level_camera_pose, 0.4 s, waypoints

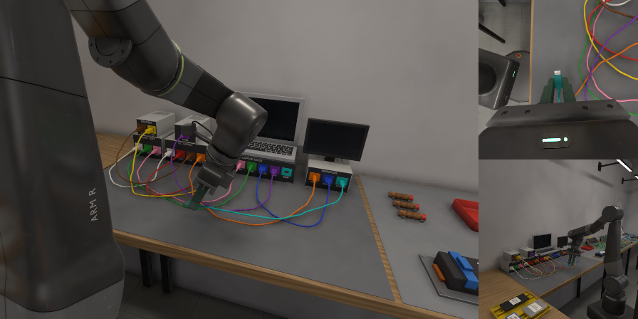R -80 328 496, -43 90 7, 15 0 99, 16. Base. Camera 392, 2 40 92, 100 -6 0
R480582374457590507515500599016 B500500500

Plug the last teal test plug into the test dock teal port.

R497579385464590525557500582000
